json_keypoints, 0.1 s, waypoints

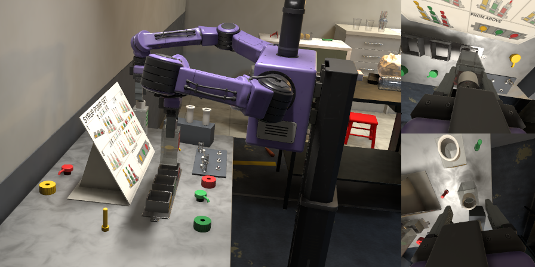R 612 -285 180, 0 0 -100, 16 -99 0, 78. L 388 33 168, 0 0 -100, 16 -99 0, 56. Base. Camera 4 1433 705, 19 -92 -35, -97 -23 8
{"right": {"points": [612.0, -285.0, 300.4, 604.7, -236.6, 180.4, 620.0, -333.3, 180.4]}, "left": {"points": [388.6, 33.3, 287.8, 394.4, -3.9, 167.7, 382.5, 70.7, 167.8]}, "base": [0.0, 0.0, 0.000]}

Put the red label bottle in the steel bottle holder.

{"right": {"points": [611.2, -286.7, 245.8, 604.1, -238.6, 125.6, 618.2, -335.6, 125.9]}, "left": {"points": [388.5, 33.3, 257.8, 393.6, 1.0, 137.8, 383.4, 65.6, 137.9]}, "base": [0.1, 0.0, 0.000]}
